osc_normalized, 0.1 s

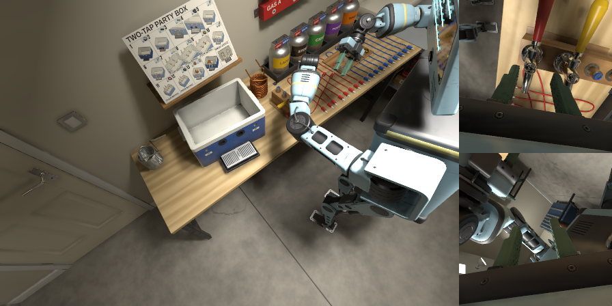R 366 -186 342, -11 89 -44, -63 -40 -66, 42. L 473 -94 193, -2 1 -100, 98 -21 -2, 47. Base. Camera 151 642 1079, 41 -26 -87, -74 -65 -16

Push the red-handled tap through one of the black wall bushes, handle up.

[0.000, 0.000, 0.000, 0.000, 0.000, 0.000, 0.24, -0.006, 0.003, -0.071, 0.000, 0.000, 0.000, 0.28, 0.000, 0.000, 0.000]
